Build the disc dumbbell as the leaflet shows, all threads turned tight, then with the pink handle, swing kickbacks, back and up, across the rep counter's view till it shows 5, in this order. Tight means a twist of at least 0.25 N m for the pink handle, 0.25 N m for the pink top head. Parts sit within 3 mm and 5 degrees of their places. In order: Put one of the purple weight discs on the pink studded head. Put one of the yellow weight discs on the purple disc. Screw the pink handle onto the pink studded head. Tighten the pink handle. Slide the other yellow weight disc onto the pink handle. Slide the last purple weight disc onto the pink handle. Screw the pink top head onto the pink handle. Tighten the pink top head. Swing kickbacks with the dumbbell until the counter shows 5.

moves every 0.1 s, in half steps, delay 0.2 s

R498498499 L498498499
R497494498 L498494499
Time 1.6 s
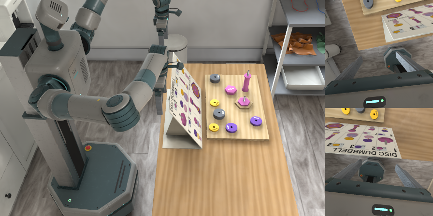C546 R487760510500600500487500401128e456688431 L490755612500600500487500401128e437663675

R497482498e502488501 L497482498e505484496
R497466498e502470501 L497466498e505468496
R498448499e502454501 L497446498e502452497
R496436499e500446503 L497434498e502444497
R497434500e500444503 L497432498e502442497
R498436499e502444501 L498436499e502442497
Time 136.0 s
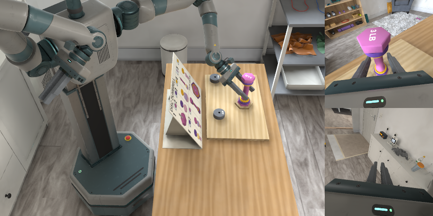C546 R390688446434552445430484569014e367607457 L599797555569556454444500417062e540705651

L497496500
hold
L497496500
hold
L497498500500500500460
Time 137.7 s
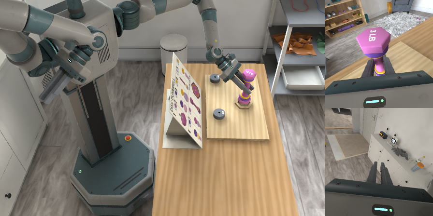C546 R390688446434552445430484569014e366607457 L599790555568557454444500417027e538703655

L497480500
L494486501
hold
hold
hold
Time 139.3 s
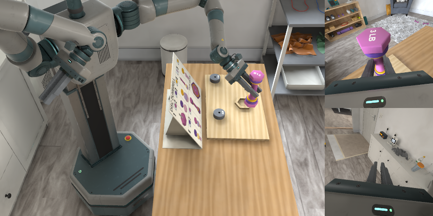C546 R390688446434552445430484569014e367607457 L602772529568557454444500417027e548699636

L504418382e529466389
L503428400e521472406
L500444427e514478425
L499456452e508484453
Le505490471
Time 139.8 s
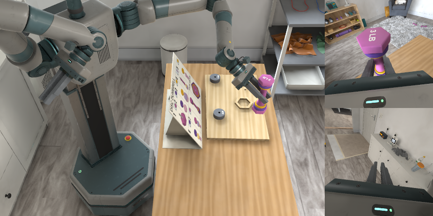C546 R390688446434552445430484569014e367607457 L605758505568557454444500417027e554693616

L494482491
hold
hold
hold
hold
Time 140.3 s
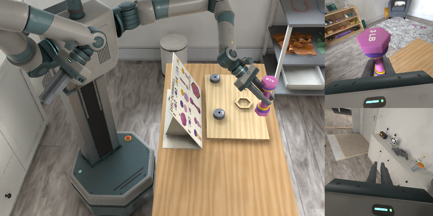C546 R390688446434552445430484569014e366607458 L605755501568556454444500417027e554692613

L494490501
L494490505
L494490515
L490488533
L488486562
L485480592
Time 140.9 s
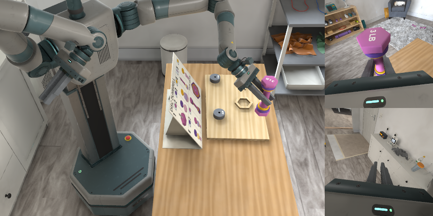C546 R390688446434552445430484569014e366607458 L605755501568556454444500417027e554692615

L482472622e466500620
L480460645
L478446661
L477430669
L476412670
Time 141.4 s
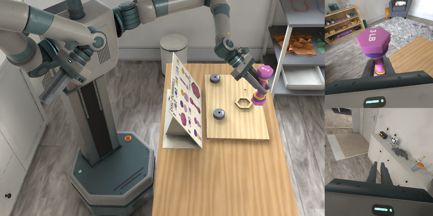C546 R390688446434552445430484569014e367607458 L603752522569556454444500417027e547693639

L478398664
L479390650
L481386631
L482392607
L486402585e451530545
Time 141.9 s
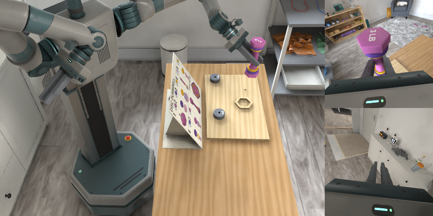C546 R390688446434552445430484569014e367607457 L600735554568557454444500417027e527700668

L488422559
L491446536
L493476510
L496504489
L497532465
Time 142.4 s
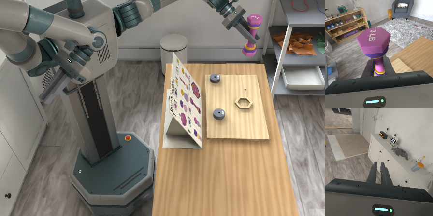C546 R390688446434552445430484569014e367607457 L598721568568556454444500417027e520705675

L499556442
L501576416
L503590394
L505594371
L507594352
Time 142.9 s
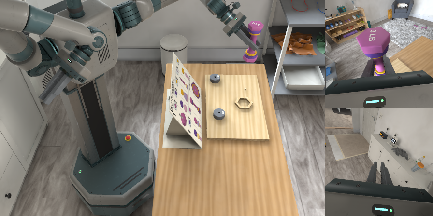C546 R390688446434552445430484569014e367607457 L599731559569556454444500417027e527700668

L506584336
L507572329
Re506502499 L505554328e586476317
L505536338e567480325
L504518355
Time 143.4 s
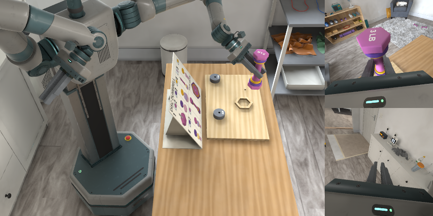C546 R390688446434552445430484569014e367607457 L603750529569556454444500417027e547693639

L502504381
L499496412
L498490440
L497488468
hold
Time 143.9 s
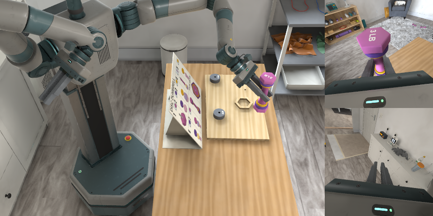C546 R390688446434552445430484569014e366607458 L605755503568557454444500417027e554692615

hold
hold
hold
L494490501
hold
L493490510
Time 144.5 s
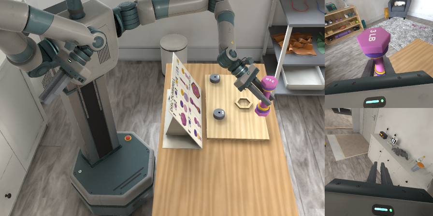C546 R390688446434552445430484569014e366607458 L605755500568556454444500417027e554692613

L493488522
L491486548
L488484576
Re505500496 L483476608e475502602
L481468634e460502628
L480452655
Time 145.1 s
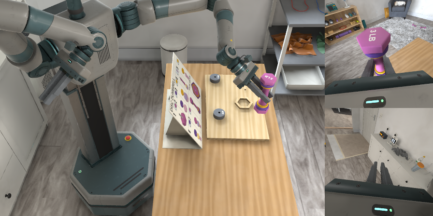C546 R390688446434552445430484569014e366607458 L604754508569556454444500417027e552692623

L477438669
L478420671
L477404669
L477394656
L479386640
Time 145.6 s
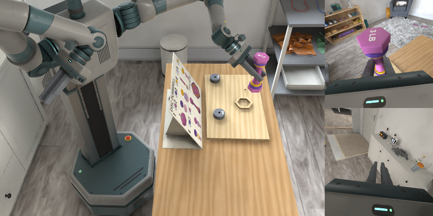C546 R390688446434552445430484569014e367607457 L601745539568557454444500417027e537696656

L482388617
L485396596
L487414570e461528535
L488434549
L490460523
